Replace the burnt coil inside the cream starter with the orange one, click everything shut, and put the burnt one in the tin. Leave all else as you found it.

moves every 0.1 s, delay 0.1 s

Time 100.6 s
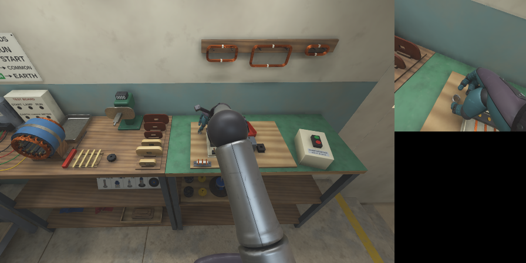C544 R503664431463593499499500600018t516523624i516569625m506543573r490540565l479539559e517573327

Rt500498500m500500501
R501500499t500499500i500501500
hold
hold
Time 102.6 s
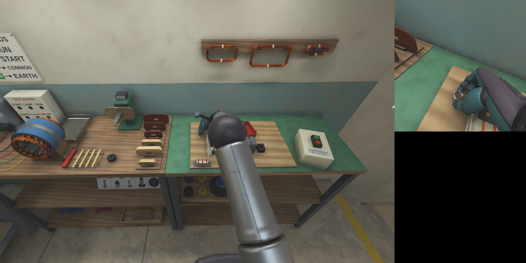C544 R503673432463593500500500600009t515530625i515564626m506543574r490540566l478539560e518579331

Rm500500497l501501497
Rt501512497m500500497r500500497
Ri501489497m500500497r500500497l501500498
Rm500500497r500500497l500500498
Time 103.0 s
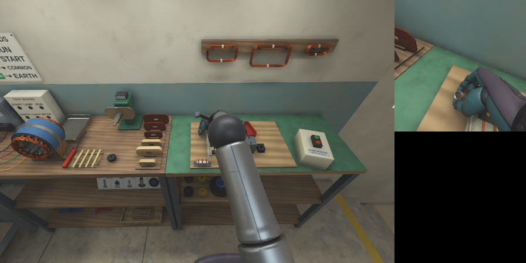C544 R503673432463593500500500600008t515531624i516563625m506543571r490540563l479540556e518579331

Rm500500497r500500497l500500498
hold
Rm500500497r500501497l500501498
R501497499
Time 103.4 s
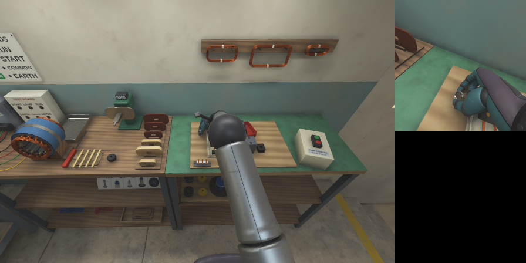C544 R503673432463593500500500600008t515531624i515563625m507544567r490540559l479540554e518579331

R501491499m500500497l500501498e503496499
R502483498r499501498
R508474494
R514468487m500501499r499501499l500501499
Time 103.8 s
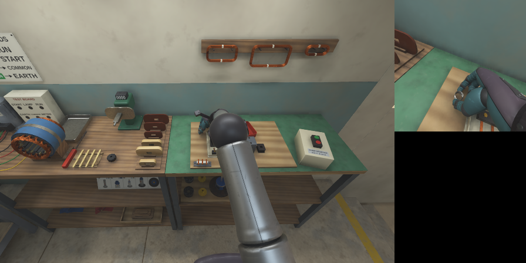C544 R503670432463593500500500600008t515531624i515563625m507544564r490541557l478541552e518577330

R525465478
R534465471
R539466467
R540469465
